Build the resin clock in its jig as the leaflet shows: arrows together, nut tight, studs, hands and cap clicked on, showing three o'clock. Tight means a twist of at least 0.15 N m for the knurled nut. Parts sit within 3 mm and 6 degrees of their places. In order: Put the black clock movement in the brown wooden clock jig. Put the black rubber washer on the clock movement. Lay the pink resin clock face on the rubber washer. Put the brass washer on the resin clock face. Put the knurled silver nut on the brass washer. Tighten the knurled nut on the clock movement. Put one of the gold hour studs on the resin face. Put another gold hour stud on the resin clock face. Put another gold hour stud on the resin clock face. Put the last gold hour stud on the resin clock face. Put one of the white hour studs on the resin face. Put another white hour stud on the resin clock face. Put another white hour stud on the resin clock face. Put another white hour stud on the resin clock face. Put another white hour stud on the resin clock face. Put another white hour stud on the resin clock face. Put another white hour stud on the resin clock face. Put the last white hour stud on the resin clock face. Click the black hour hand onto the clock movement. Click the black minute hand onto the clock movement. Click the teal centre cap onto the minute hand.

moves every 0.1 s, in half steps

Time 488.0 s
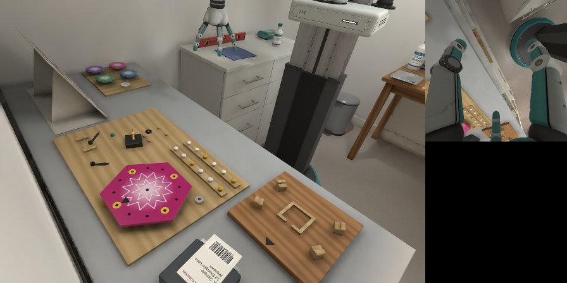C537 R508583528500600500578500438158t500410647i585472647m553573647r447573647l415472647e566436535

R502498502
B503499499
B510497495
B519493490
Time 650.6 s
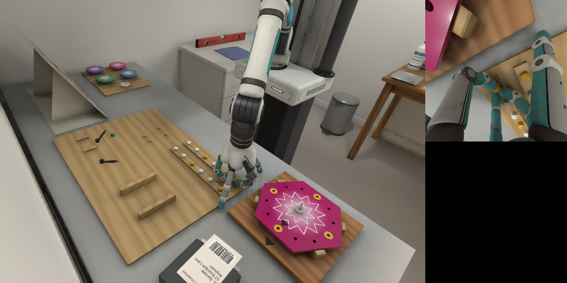C537 R528639385500600500424500565009t500487632i598468641m508510632r492510632l403469641e550506456

R504464500i499501500l507502504
R514448491i499500500l505502503
R531446476i498501501
R554458457i496501502
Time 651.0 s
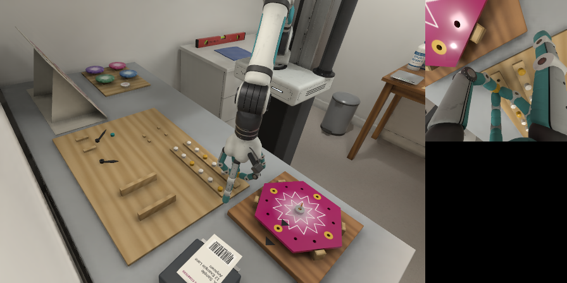C537 R531630382500600500424500565009t500487632i597468641m508510632r492510632l410471645e553503459

R571470442
R578476433i496501502
R580478433i496501502
R580478433
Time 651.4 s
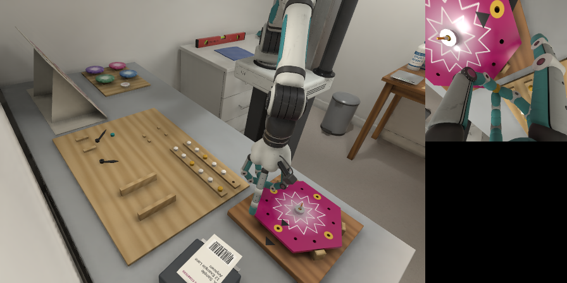C537 R547624368500600500424500565009t500487632i593470644m508510632r492510632l410471645e560507454

R580478433
R582478433i498501501
R582478433
R580478433
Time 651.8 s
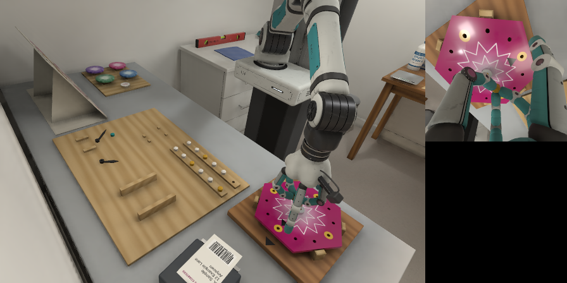C537 R564620353500600500424500565009t500487632i590471645m508510632r492510632l410471645e567515446

R576482435
R573492440
R559512452
R538538470
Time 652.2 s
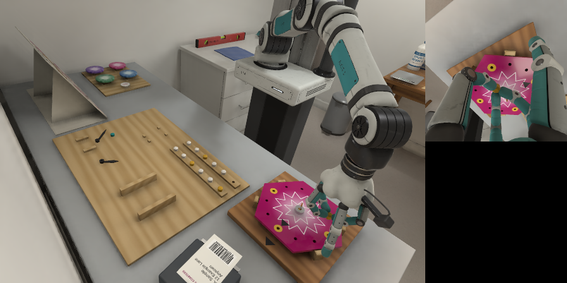C537 R580619340500600500424500565009t500487632i590471645m508510632r492510632l410471645e574528438

R519548487498498500500
R506540496
R500522502
R500508504
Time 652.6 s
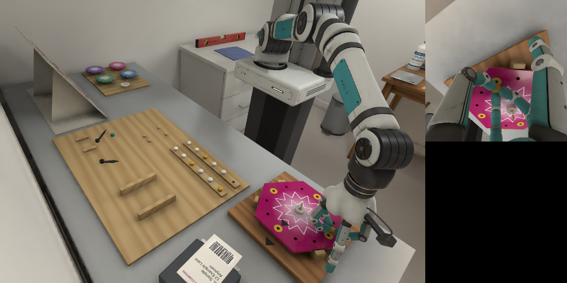C537 R582628338500600500423500564009t500487632i590471645m508510632r492510632l410471645e575535436

R500500502
hold
hold
hold
R500502504
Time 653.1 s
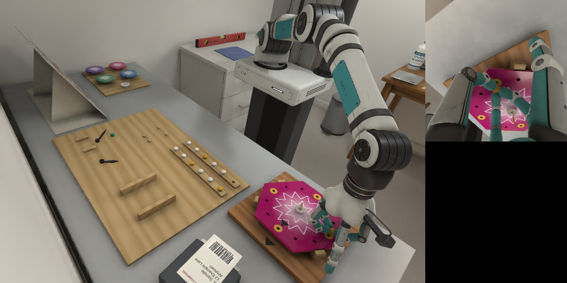C537 R582628338500600500423500564009t500487632i590471645m508510632r492510632l410471645e575535436

R498506504
R498508504
R500508504
hold
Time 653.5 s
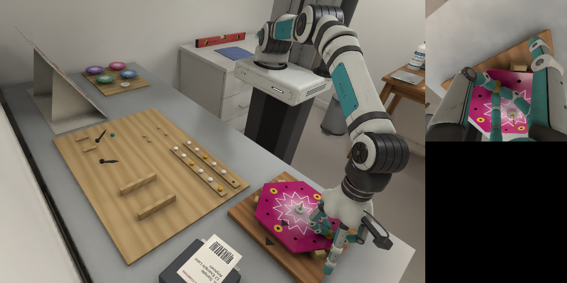C537 R582630338500600500423500564009t500487632i590471645m508510632r492510632l410471645e575535435

R500500504
hold
hold
R500498504500498500500
R502498506
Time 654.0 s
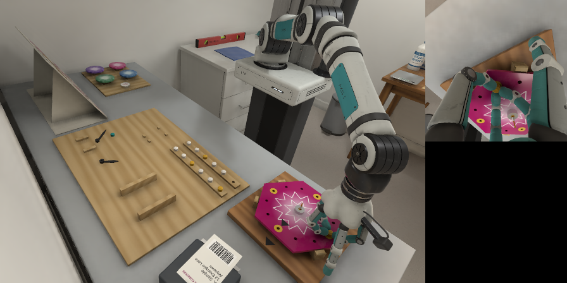C537 R582631338500600500423500564009t500487632i590471645m508510632r492510632l410471645e575536435

R504496506500496500500
R504496506500496500500
hold
hold
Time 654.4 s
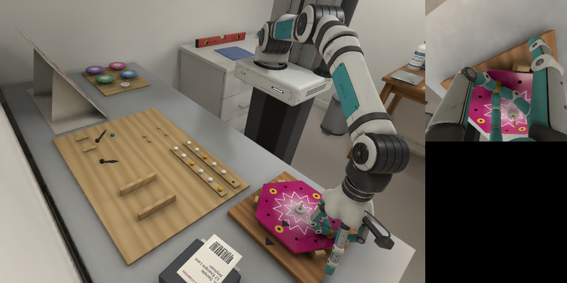C537 R583631338500600500422500562009t500487632i590471645m508510632r492510632l410471645e575535435

hold
R500502504t500514489i499500500m493489490r508489489
R498508504
R498512502t500514488
R498516502
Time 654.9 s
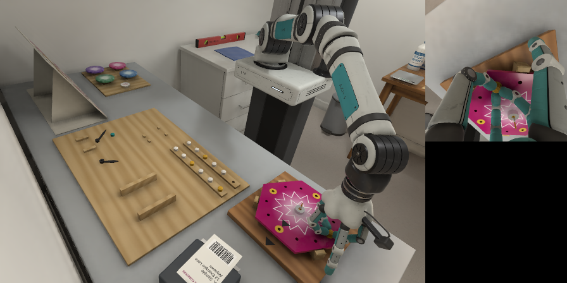C537 R583631338500600500422500562009t500488632i589471645m508510632r492510632l410471645e575536435

hold
hold
R498506504
R498498504
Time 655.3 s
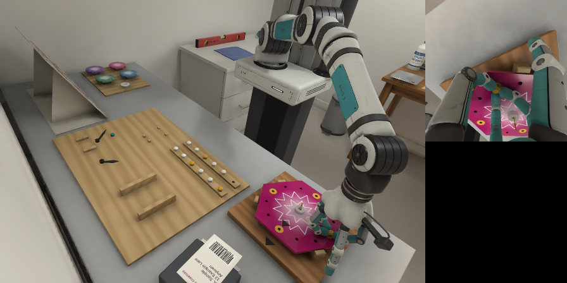C537 R583632338500600500422500562010t500488631i589471645m508511632r492510632l410471645e575536435

R498494504
R498490504
R498488504
hold
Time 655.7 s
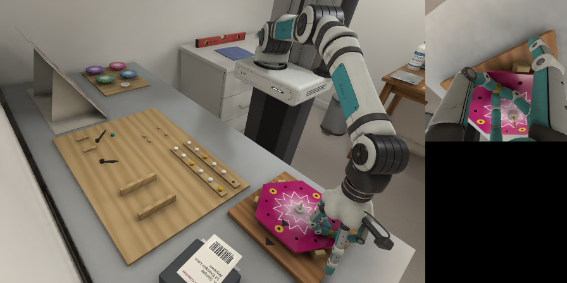C537 R582631338500600500422500562010t500488632i589471645m508511632r492510632l410471645e575535435

hold
R500496504
Rt500510492m494491493r507491492
R500500504t500504498m498497498r502497498
R500502504t500499500m500501500r500501500
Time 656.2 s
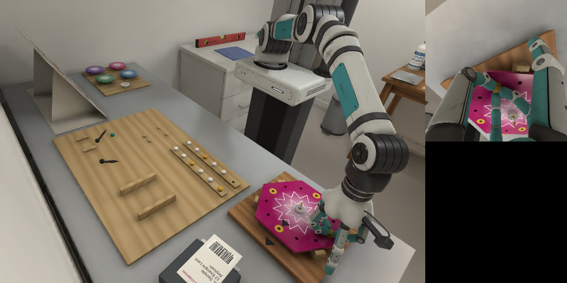C537 R582631338500600500422500562010t500487632i589471645m508511633r492510633l410471645e575535436

hold
Rt500499499m501501499r499501499
hold
Rt500497499m502502500r498502500
R500496502t500495499i508497496m503504500r497504500l492497496
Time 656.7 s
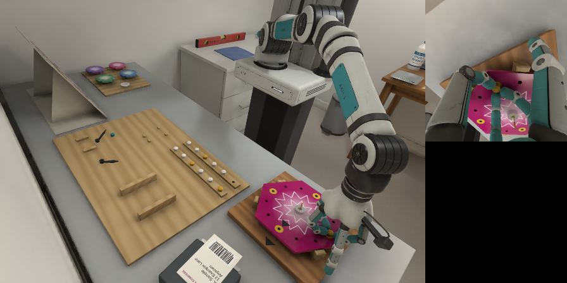C537 R582631339500600500422500562016t500484632i589471645m510513632r491512632l410471645e575535435

R500492502t500495500i513496492l487496492
R500482504t500497501i513496492r498503501l483494488
R498470504i513496491r499502501
R490456509m500501501l490497493
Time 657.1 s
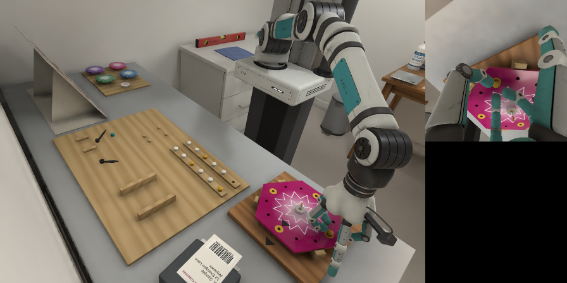C537 R582627339500600500422500562024t500480632i605466635m512516632r488516633l393465634e575534436

R479452515i507498494
R456464529i506498495l496499497
R432484542l498499498
R417498551
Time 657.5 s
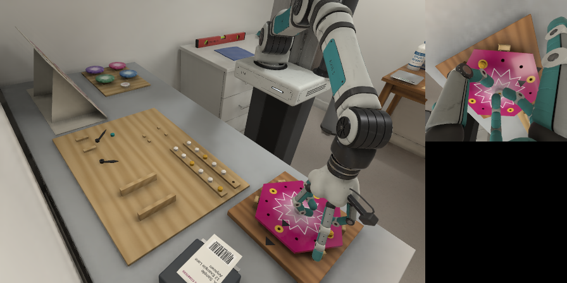C537 R571621345500600500422500562024t500480632i612464630m512516633r488516633l388464630e571524440

R411504553500502500500i501500499
R407506555
R407506557
R407506557
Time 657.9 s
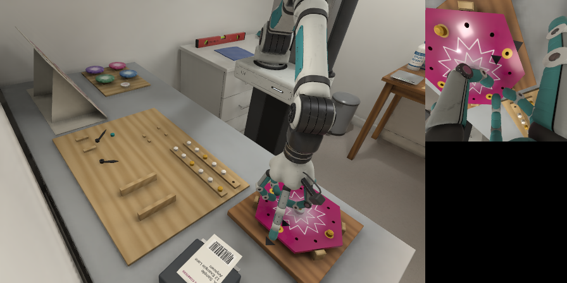C537 R551623357500600499422501563024t500480632i612464629m512516633r488516633l387463629e562515447

R407506555500502500500
R407506555
R409506555
R409506555500502502500
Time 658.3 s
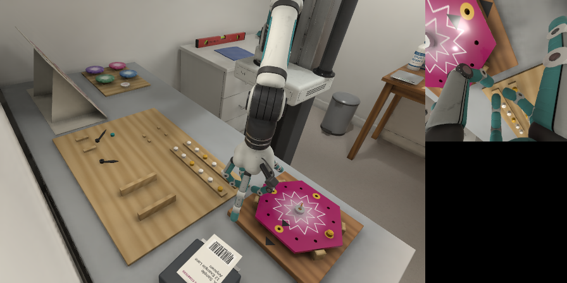C537 R532625368501600499423501564024t500480632i612464629m512516633r488516633l387463629e554509452

R413510553
R428522542
R450536531
R475548517
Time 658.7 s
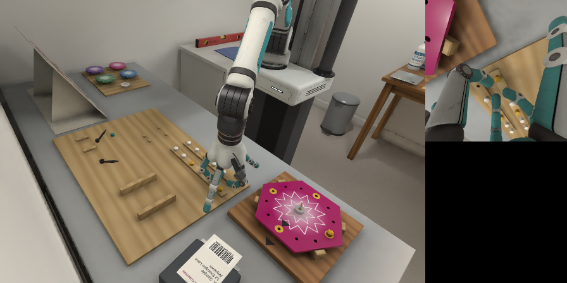C537 R518631376500600500423500564024t500480632i612464629m512516633r488516633l387463629e547509455

R492550506
R500540502
R502524502
hold
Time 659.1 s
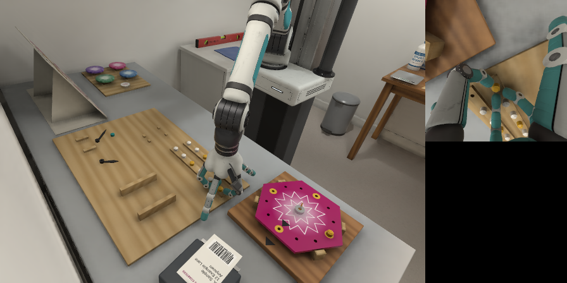C537 R518639376500600500423500564024t500480632i612464629m512516633r488516633l387463629e545513452

R500500504
hold
R500498502
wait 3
R500498500
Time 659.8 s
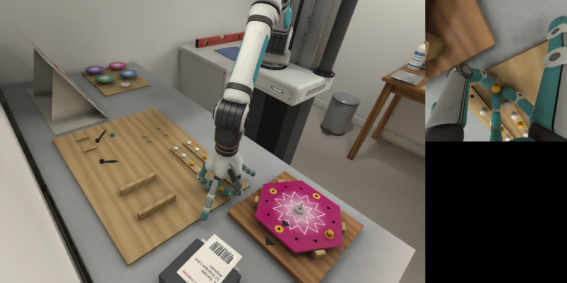C537 R518639376500600500423500564024t500480632i612464629m512516633r488516633l387463629e545513452

hold
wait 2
Rt500503500m498497500r502497500
Rt500505500m497496500r503496500
Rm497496500r503496500
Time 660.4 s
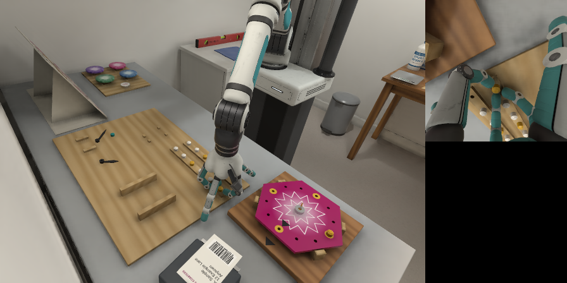C537 R518639376500600500423500564019t500482632i612464629m510514633r490514633l387463629e545513452

Rt500505500m497495499r503496499
Rt500505500m497495499r503496499
Rt500505500m497496500r503496500
Rt500502498i500500501m498498498r501498498
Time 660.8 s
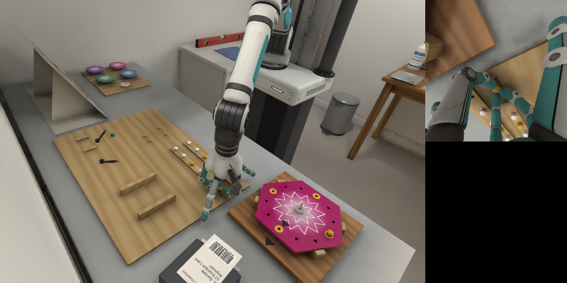C537 R518639376500600500423500564011t500487633i612464629m508511634r492511633l387463629e545513452

Rt500507493i498501502m496494493r504494494l503501502
Rt500511489i494502505m493490489r507491490l506502505
Rt500512490i494502505r507491491l508503507
Rt500511491i494502505m493491492l506502505
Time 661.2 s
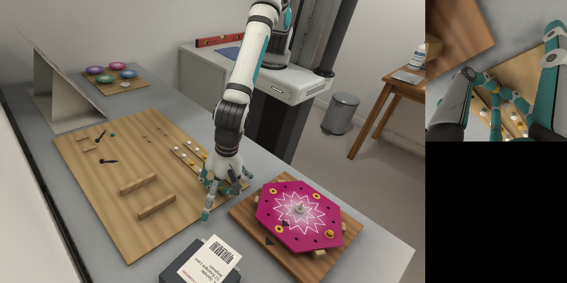C537 R518639376500600500423500564010t500487632i608465633m508510632r492510632l396466637e545513452

Ri494502505l503501502
Ri494502504l502501501
Ri494502504l502501501
Ri493502504l504501503
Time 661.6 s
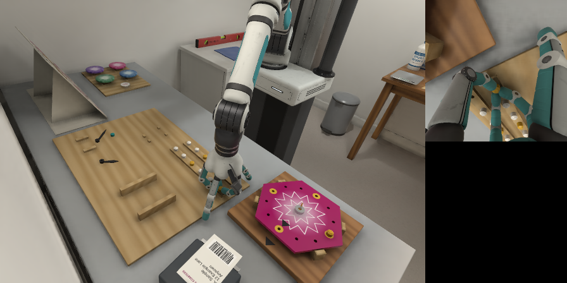C537 R518639376500600500423500564010t500487632i601467638m508510632r492510632l400468639e545513452

R500490502i493502504l506502504
R500480502i493502504l504501503
R508466504500498500500i495502503l500500499
R520456503500490500500i495502503l499500499
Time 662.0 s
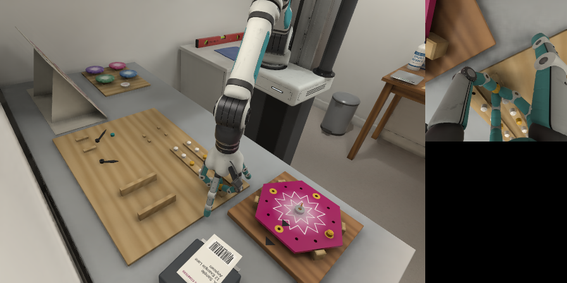C537 R518636376500600500423500564010t500487632i593470643m508510632r492510632l403468642e546511453

R540454498500480500500i496501502l498499498
R558464495500472500500
R572472494502466500500
R576474496502464500500
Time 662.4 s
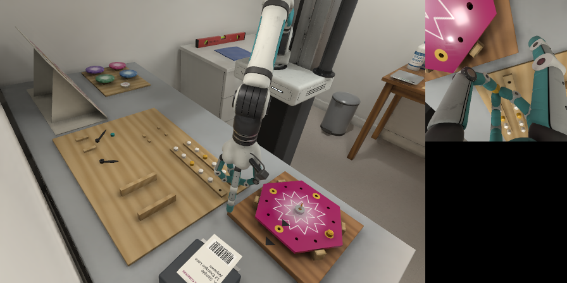C537 R530628375500600500412500548010t500487632i590471645m508510632r492510632l406469644e552507455

R576472494500462500500
R576474496500462498500
R578474495500462498500
R578474495500462500500
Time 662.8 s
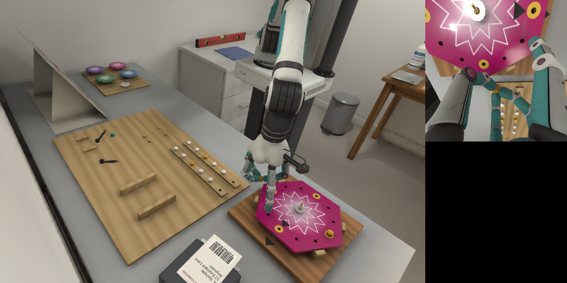C537 R546623373500600500402500522010t500487632i590471645m508510632r492510632l406469644e559503457

R578474494500462500500
R578472494500462498500
R578472494500462498500
R578474495500462500500
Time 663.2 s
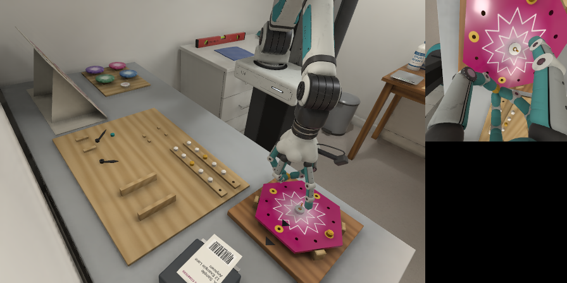C537 R563617371500600500400500493010t500487632i590471645m508510632r492510632l406469644e567501458

R576476496500462500500
R576478496500462500500
R568492494500466498500
R558512495500472498500
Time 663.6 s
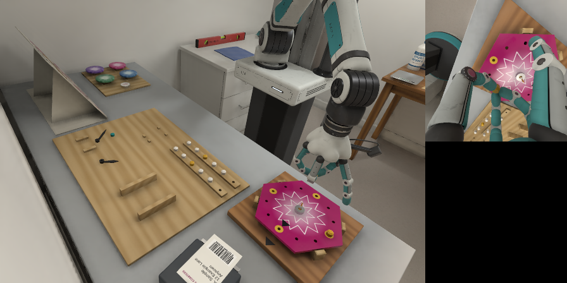C537 R579614369500600500406500466010t500487632i590471645m508510632r492510632l406469644e573501458

R540538498500480500500
R522560501500488500500
R508560502
R502544502
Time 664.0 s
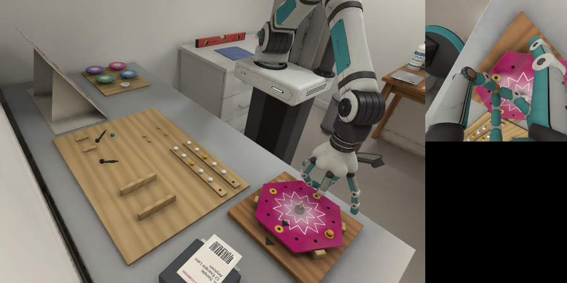C537 R584625368500600501410500457010t500487632i590471645m508510632r492510632l406469644e576506454

R500524504
hold
hold
hold
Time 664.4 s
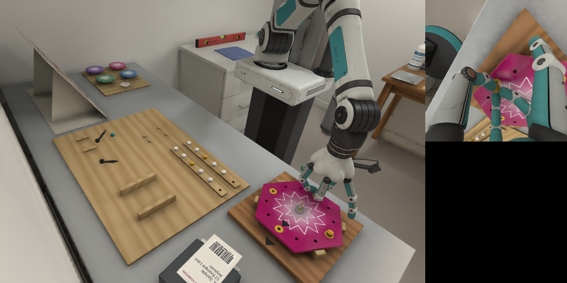C537 R585628369500600500410500457010t500487632i590471645m508510632r492510632l406469644e576508452

hold
R500504502
R500510502
R500512502
R500508502
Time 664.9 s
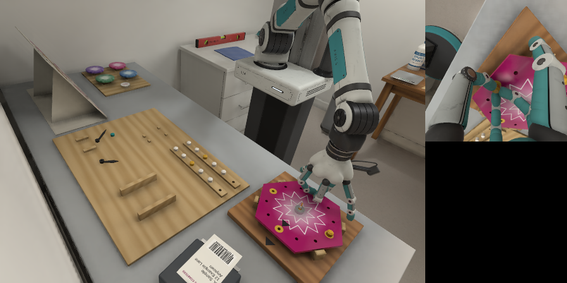C537 R584630369500600501410500457010t500487632i590471645m508510632r492510632l406469644e576509452

R500504502498500500500
hold
hold
R498502502t500512490m492490490r509491490
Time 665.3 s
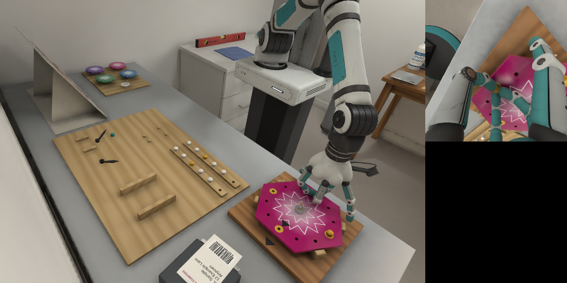C537 R585631368500600500410500457010t500487632i590471645m508510632r492510632l406469644e576509451

R498506502r509490490
R498512500t500513489
R496516500m491489490
R496516500
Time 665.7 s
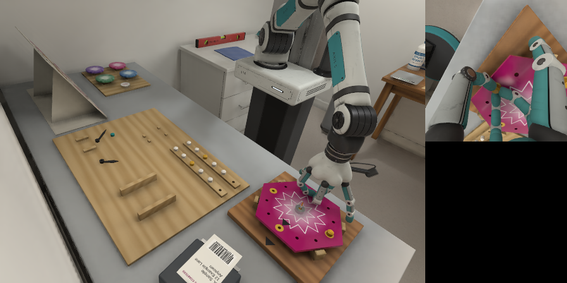C537 R584632368500600499410500457010t500487631i590471645m507510631r492510631l406469644e576509451

hold
R498506502
R500498502
R500492504m492489490r508489490
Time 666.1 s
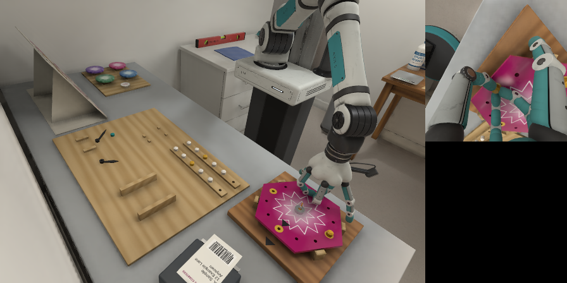C537 R584632368500600500410500457010t500487631i590471645m507510632r492510632l406469644e576509451

R500490504
R500490504
hold
hold
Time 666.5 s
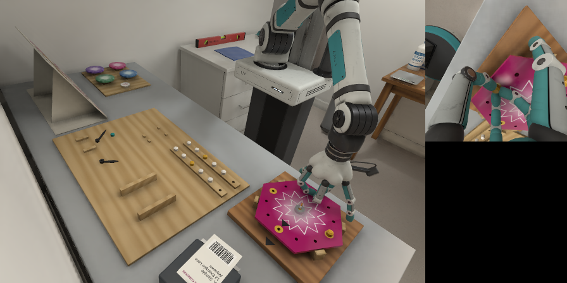C537 R584631368500600500410500457010t500487631i590471645m507510632r492510632l406469644e576508452

hold
R500500502t500507495m496494495r504494495l497499498
R500502502t500499500m500499500r500499500l499500500
R500502502m500501500r500501500
Rm500501500r500501500
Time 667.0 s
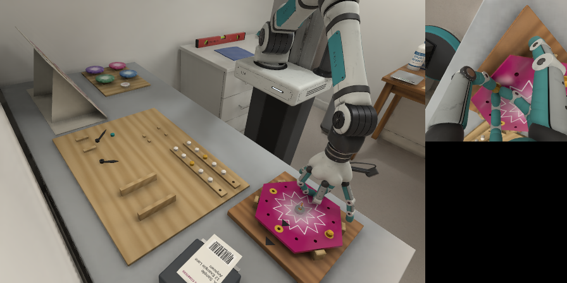C537 R584631368500600500410500457012t500486632i590471645m508511633r492511632l406469644e576509451

Rt500500499m501501499r500501499
R500498504t500499500i502500499m501501500r499501500
R500496504t500495500i507498497m504505500r497505500l495498497
R500492502t500494500i514495492r496505500l490497493
R500482502t500496500i515495490r498503500l488496491
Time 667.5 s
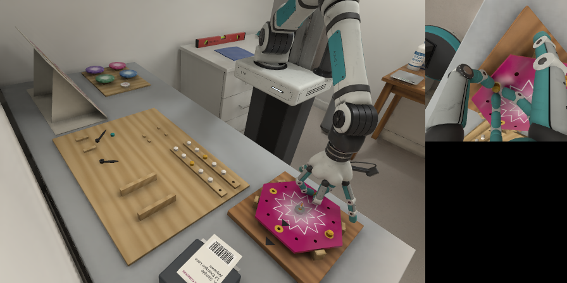C537 R585631368500600500410500457023t500480632i599468640m511516632r489515632l399467639e576509451

R496474504t500499501i512496491l492498494
R483472513500498500500i510497492l492498494
R463478522500496500500l493498494
R440486534500494500500i505499496
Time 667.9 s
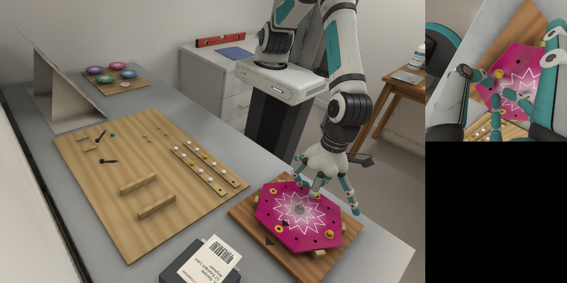C537 R579626371500600500411500455024t500480633i611464631m512517632r488516632l390464632e574505455

R422494545500494500500l497499497
R411498549500494500500
R407498551500492500500
R405498552500492500500l498499498
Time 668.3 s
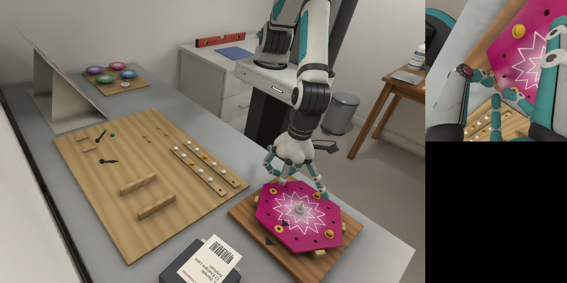C537 R560626382500600500413500450024t500480633i613464629m512517632r488516632l389464631e566499461

R407498551500492500500l497499497
R407498551500492502500
R405498552500492502500
R405500554502492502500
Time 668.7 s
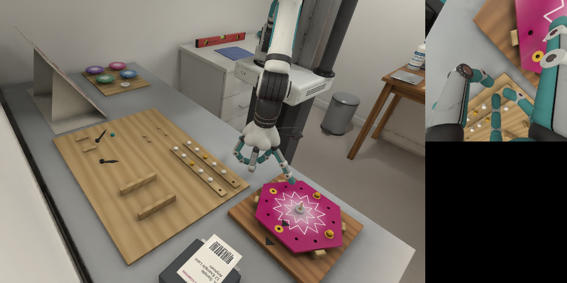C537 R540626392500600499416500445024t500480633i613464629m512517632r488516632l388464630e558496466

R407500553502492500500
R407498551500492500500
R407498551500492502500
R407500551500492502500
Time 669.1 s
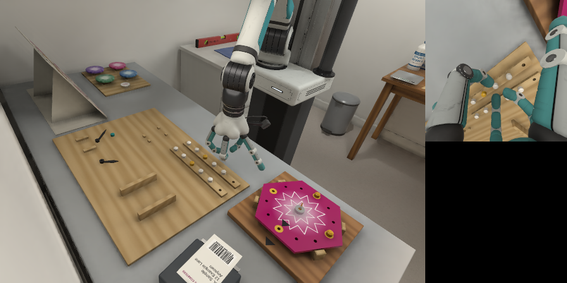C537 R520626403500600500420500440024t500480633i613464629m512517632r488516632l388464630e550494471

R411504549500492502500
R430518540
R452534529500496502500
R475546515
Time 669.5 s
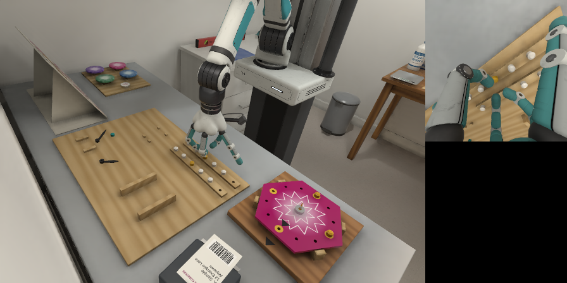C537 R506632410500600500422500437024t500480633i613464629m512517632r488516632l388464630e543495473

R492548506
R500538502500500500500
R502524502
R500510502
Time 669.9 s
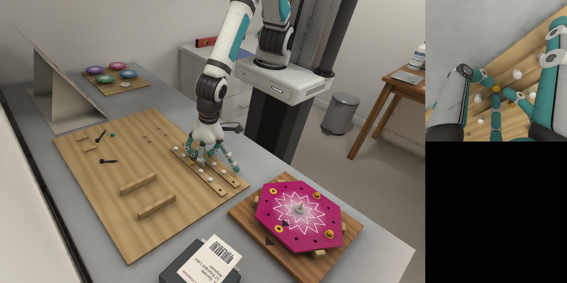C537 R506639410500600500423500437024t500480633i613464629m512517632r488516632l388464630e540499469

R500502502
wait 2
Rt500502500m499499500r501499501l499499499
Rt500505500m497496500r503497501
Rt500505500r503496500
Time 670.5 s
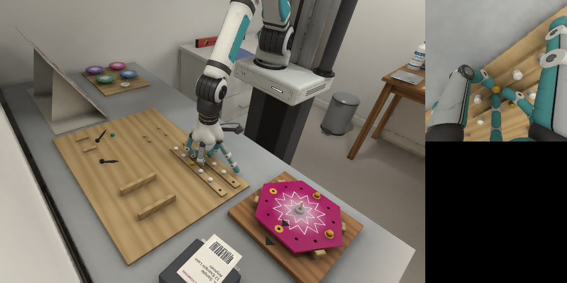C537 R506639410500600500422500437019t500483633i613464629m511515633r490514633l388463630e540500468

Rt500505500m497496500r503496500l499500499
Rt500505500m497496500r503495500
Rt500503500m497496500r503496500
Rt500501499m500500499r501499499
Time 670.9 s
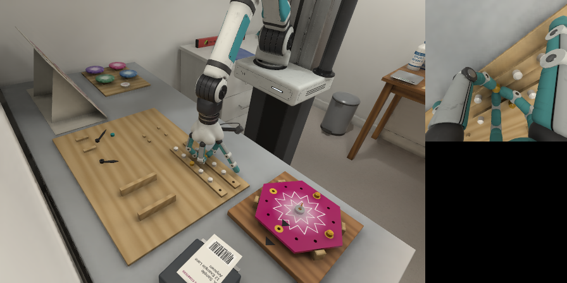C537 R506639410500600500422500437011t500487634i613464629m508511634r492511634l389464631e540500468

Rt500506495i498500502m497496496r503496495l500500499
Rt500511491i494501505m495493493r506492492l503501502
Rt500513489m493490491r507489490l505502504
Ri494502505l505502504
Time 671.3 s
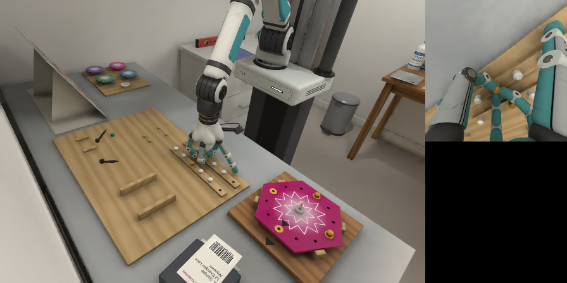C537 R506639410500600500422500437010t500488632i608465634m508511632r493511632l396466637e540500468

Ri494502505l503501503
Ri494502505m493491492l502500501
Ri494502505
Ri494502504l502501501
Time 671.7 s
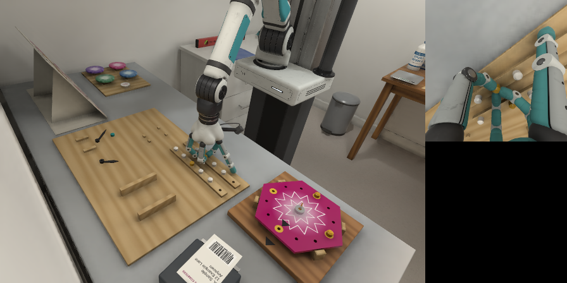C537 R506639410500600500422500437010t500488632i601467639m508511632r493511632l400467640e540500468

R500496502i497501502l504502503
R500484502l505502503
R504472500500498500500i498501501
R514462493500490500500
